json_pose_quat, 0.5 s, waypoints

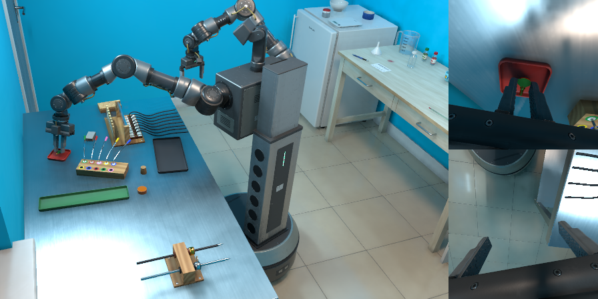R 453 63 940, 0 0 -100, 0 100 0, 110. L 398 820 830, -19 27 -94, -82 -58 0, 21. Base. Camera -1312 1398 2009, 61 -55 -56, -64 -76 5
{"right": {"position": [0.453, 0.063, 0.940], "rotation": [0.001, 0.000, -1.000, 0.001], "gripper": 0.110}, "left": {"position": [0.398, 0.820, 0.830], "rotation": [0.078, -0.876, 0.453, 0.148], "gripper": 0.021}, "base": [0.000, 0.000, 0.000]}

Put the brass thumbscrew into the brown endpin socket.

{"right": {"position": [0.453, 0.062, 0.940], "rotation": [0.000, 0.000, -1.000, 0.000]}, "left": {"position": [0.341, 0.821, 0.913], "rotation": [0.031, -0.955, 0.275, 0.104], "gripper": 0.000}}
